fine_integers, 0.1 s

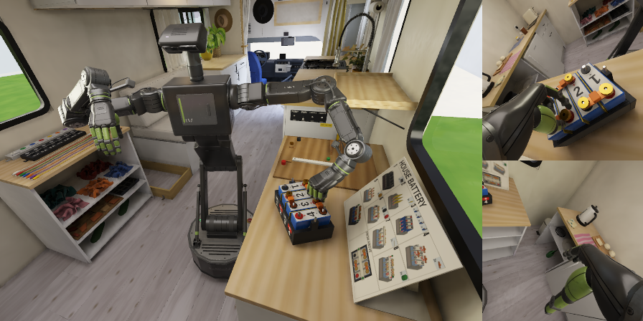R 381 -210 382, 0 -1 -100, 92 39 0, 96, tips 15 -12 123, 21 106 124, 4 106 125, -13 107 122, -28 104 102. L 388 486 134, -1 0 -100, -22 98 0, 4, tips 0 -34 124, 30 -60 126, 6 -45 69, -10 -41 62, -22 -40 56. Base. Camera 1005 282 726, -82 -10 -56, -7 100 -7
38052,-20976,38174,17298,26149,-87,9600,1497,-1206,12306,2110,10567,12423,396,10634,12532,-1253,10670,12162,-2814,10437,10222,38781,48579,13422,3446,-31168,-14,362,25,-3360,12418,3028,-5973,12554,639,-4471,6850,-964,-4142,6182,-2169,-4044,5631,0,0,0

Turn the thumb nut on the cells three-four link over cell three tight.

38061,-20979,38182,17296,26139,-70,9600,1492,-1200,12307,2112,10562,12425,393,10631,12533,-1256,10666,12164,-2816,10434,10224,38779,48567,13389,3435,-31165,-8,1135,640,-2761,12417,2360,-6634,12557,631,-4487,6795,-966,-4140,6183,-2132,-4046,5596,-7,2,3
